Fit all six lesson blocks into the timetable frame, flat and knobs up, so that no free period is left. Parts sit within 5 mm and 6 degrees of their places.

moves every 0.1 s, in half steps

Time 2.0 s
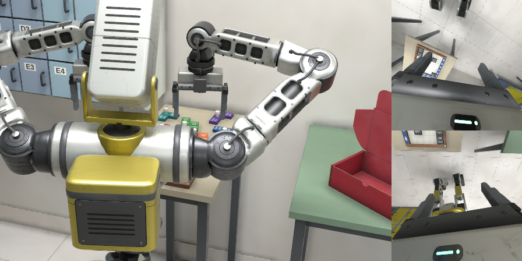C527 R504652566500600499600500496110e571609542 L438651573500600500400500503110e369614562

hold
B500500499
B501500495
B502500489
B502500483
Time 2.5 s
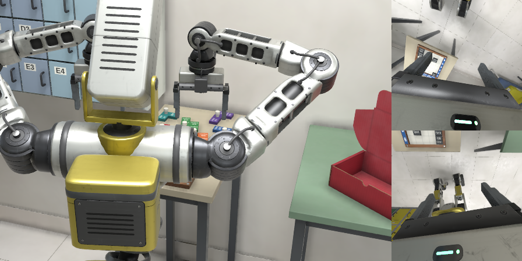C527 R506652566500600500600500495110e572609540 L439651574500600500400500505110e370613564

B502500477
B503500472
B504500467
B505500463
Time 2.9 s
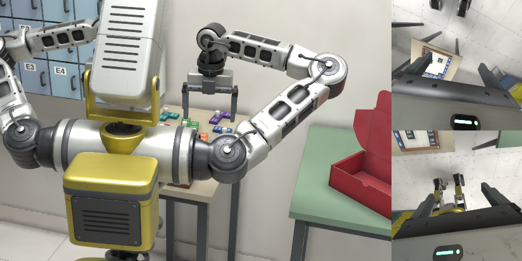C527 R512652563500600500599500486110e576609532 L446651577500600500401500513110e376613573

R502500499 B506500458
L502500499 B506500453
B507499448
B507499444
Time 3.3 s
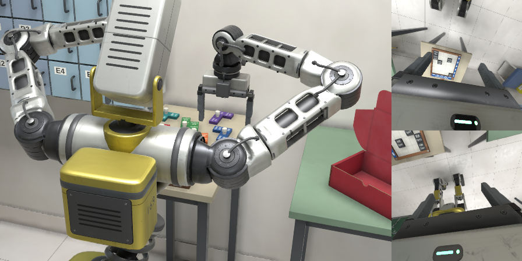C527 R522652558500600500596500472110e581609518 L459651581500600500404500527110e389613587

B508500440
B508500436
B509499432
B509499429
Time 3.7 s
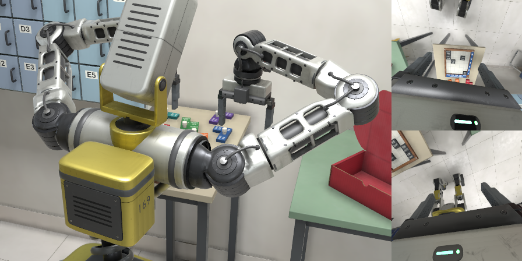C527 R534652549499600500589500454110e584609498 L477651584500600500411500546110e410613603

L502500499 B509499427
B509500424
B510500422
B511499420
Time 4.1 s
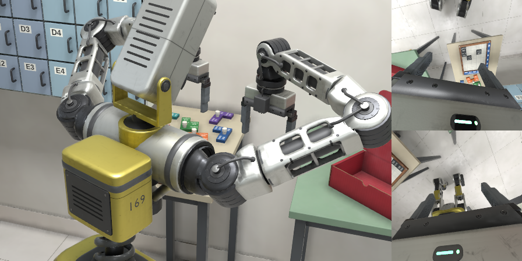C527 R546652535499600500576500435110e583609474 L499651582500600500424500565110e438613616

B511499418
R501500498 B510499417
B510499416
B511499416
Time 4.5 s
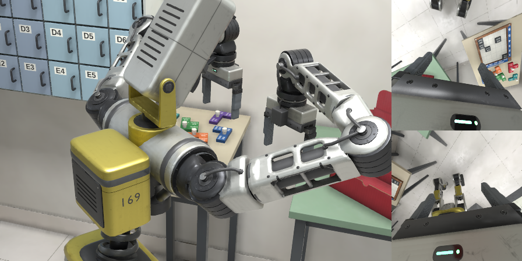C527 R555652517499600500557500418110e575609448 L521651575500600500443500582110e471613623

B511499416
B511499416
B511499416
B510500417
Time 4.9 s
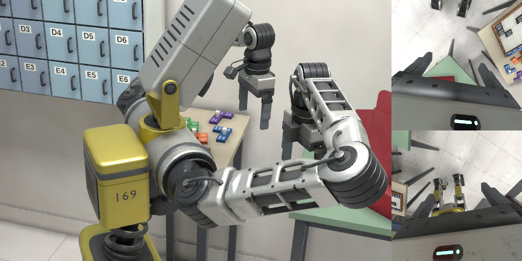C527 R559652497499600500534501406110e561609425 L542651561500600500466500594110e506613621

B510500418
B510499420
B510499423
B510499425
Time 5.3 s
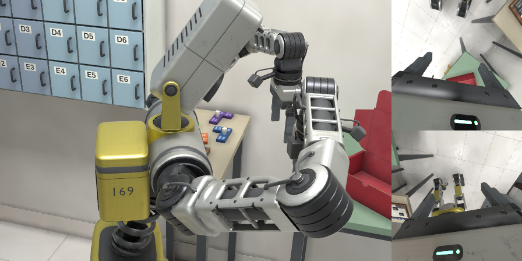C527 R558652477499600501509501400110e543609408 L557651544500600500490500600110e537613611

B509499427
B509499430
R500500500 B509500434
B508500437
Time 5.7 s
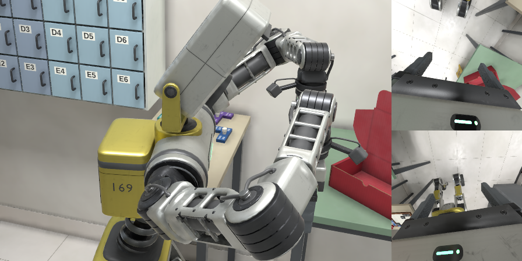C527 R553652461500600501488501401110e523609396 L567651527500600500512500599110e561613596

R501500502 B507500441
B507500445
B507500449
B506499454
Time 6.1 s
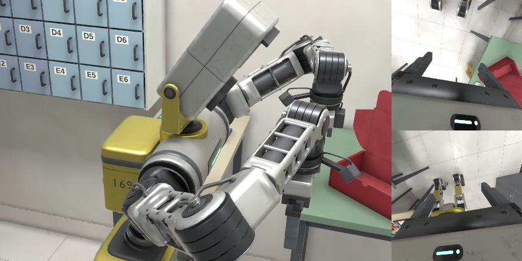C527 R547652449500600501471501404110e506609391 L572651511500600500529500596110e578613581

B505499459
B504500464
R501500502 L501500502 B504500468
B504500474
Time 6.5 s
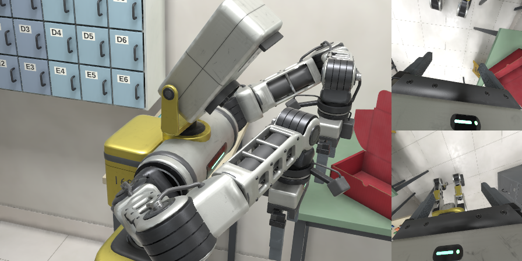C527 R542652442500600501460500408110e495609388 L573651501500600500540500592110e588613569

B503500479
B502500485
B501500490
L501500502
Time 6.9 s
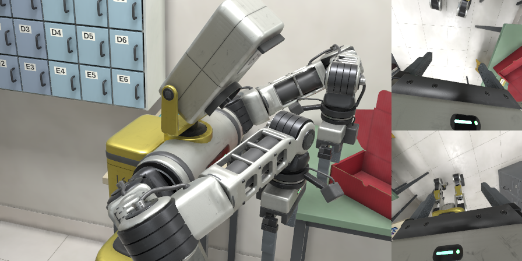C527 R539652439500600501455500410110e490609388 L574651496500600500544500590110e592613564

B496500500
B488500503
B479500505
L496498501 B469500507
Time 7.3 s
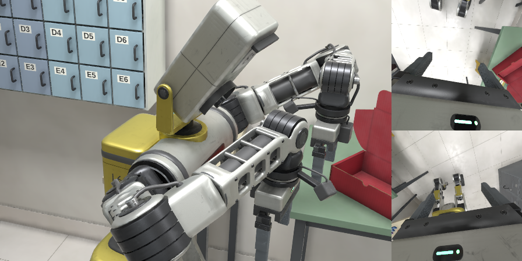C527 R536652441500600501456500410110e486609390 L570651499500600500544500590110e587614567

B460500509
B452499511
B446499513
B441499515
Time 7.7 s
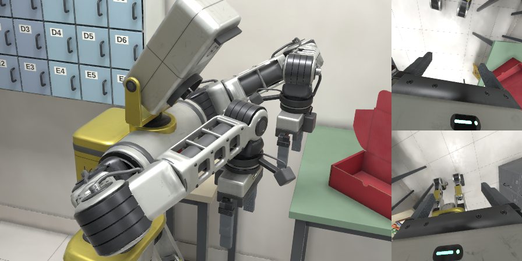C527 R519652451500600501459500409110e472609399 L551651510500600500541500591110e567614579

B437499515
B434499516
R500500500 B433499516
B433499516
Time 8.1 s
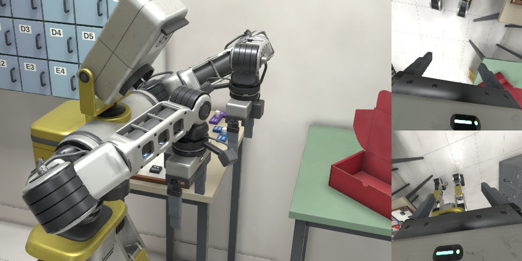C527 R496652465500600501464500407110e451609410 L525651526500600500536500593110e537614595

B434499516
B437499515
B442499514
B447500513
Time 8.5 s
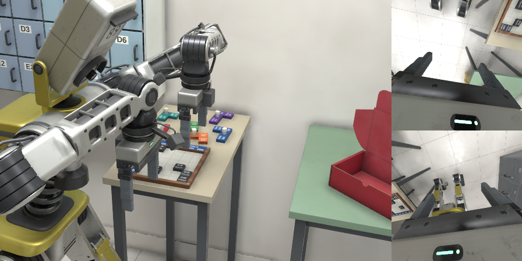C527 R472652478500600500468500405110e430609420 L498651539500600500532500595110e507614609

B454500511
B461500509
B470500507
B479500505
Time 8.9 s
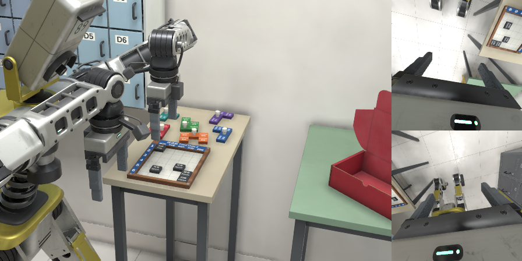C527 R457652485500600500471500404110e417609426 L481651547500600500529500596110e488614617

B489500503
hold
hold
hold
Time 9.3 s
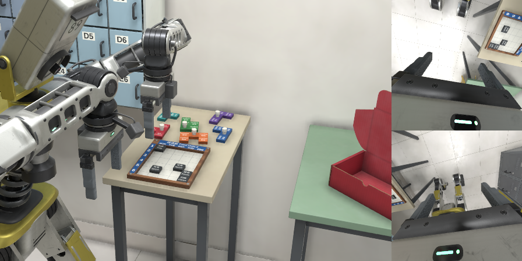C527 R455652486500600501471500404110e415609427 L479651548500600500528500596110e485614618

hold
hold
L502504508500502500460
L504510520500506500460
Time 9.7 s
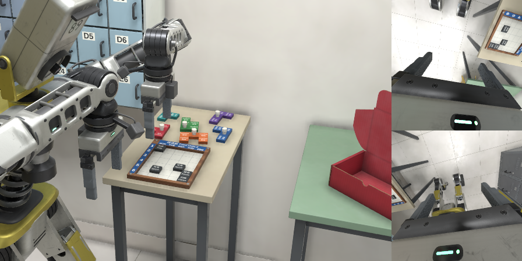C527 R455652486500600501471500404110e415609427 L479651549500600500529500596098e485614619

L507520544501512502460
L510530568501518504464
L513538584501520504500
L514542592501520504500
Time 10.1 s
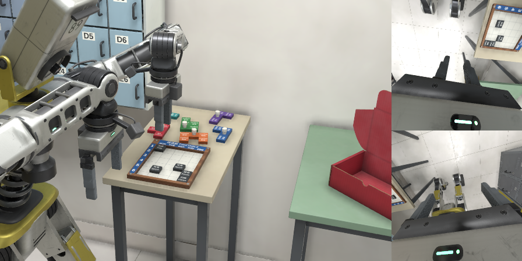C527 R455652486500600501471500404110e415609427 L481658563498600500540500592034e482622632

L515544596503522503500
L515544596503522503500
L515544596503520503500
L515544596502520501500
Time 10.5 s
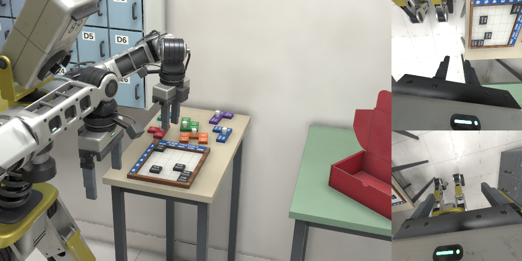C527 R455652486500600501471501404110e415609427 L485667584496600502554501584034e471633650

L515544596502522501500
L514544594503522503500
L516544593503522503500
L516542593503522503500
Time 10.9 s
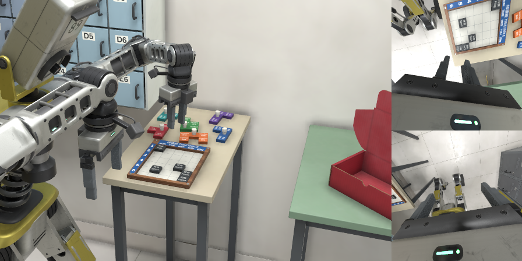C527 R455652486500600501471501404110e415609427 L489677605494600504567501574034e455641662

L517542595502522501500
L515544596504522501500
L515544596504522501500
L516544593502522501500e452512513
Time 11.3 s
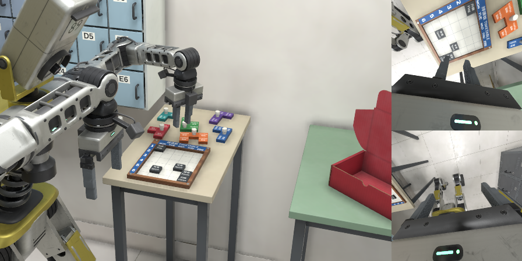C527 R455652486500600501471500404110e415609427 L492687626494600508578500562034e440644667

Re502504501 L516544593502520501500e461512508
L517542595505520503500e466506504
L517542595504522501500e474502504
L516544593504522501500e478502503
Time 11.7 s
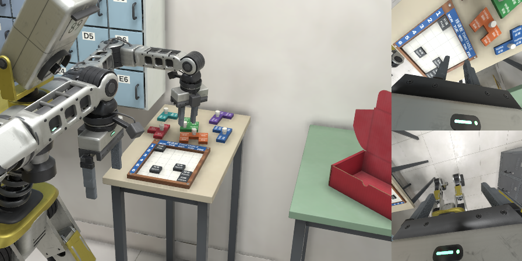C527 R455652486500600501471500404110e415610427 L496697647493599511587501549034e433645669

L516544593504522501500e488500502
L516544593502522501500e494500500
L516544593502522501500
L517542589504522499500
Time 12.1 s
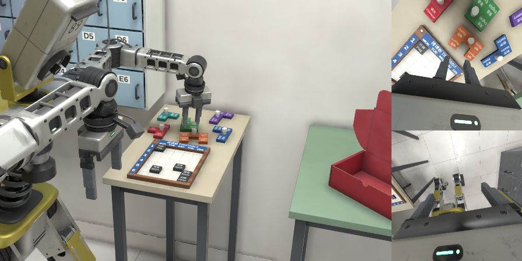C527 R455652486500600501471500404110e415610427 L499707668494599514594501534034e431646669

L514540573504520499500
L511534551504516499500
L508522527
L502512508500504500500
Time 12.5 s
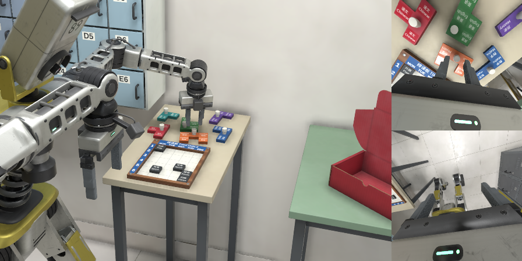C527 R455652486500600501471500404110e415610427 L501714680496599517597500524034e433645669

L502504499500502500500
hold
hold
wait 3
L501500498
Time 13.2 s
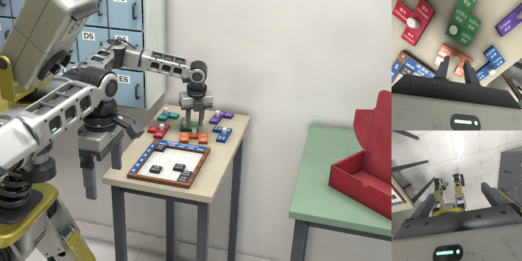C527 R455652486500600501471500404110e415610427 L502715680496599517597500523034e433645669

hold
hold
hold
L500512500
L501522502
